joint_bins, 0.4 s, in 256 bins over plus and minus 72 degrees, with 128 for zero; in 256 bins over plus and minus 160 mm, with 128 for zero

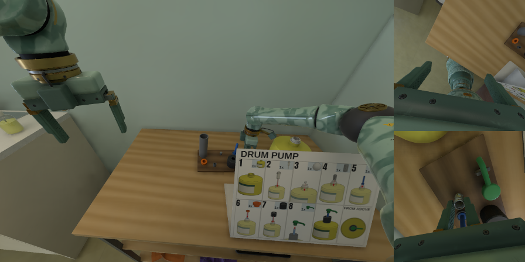R joints 102 53 -117 78 120 -80 -15, 538 -402 52, -1 -1 -100, -87 50 1, 21. L joints 139 30 -108 97 160 -110 97, 458 129 363, 0 0 -100, 0 -100 0, 110. Torso joints 297. Base. Camera 165 -25 546, 76 -23 -61, -29 -96 0

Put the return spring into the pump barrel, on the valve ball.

134 129 125 130 132 124 129 32 128 128 128 128 128 128 128 255 129 128 128 128
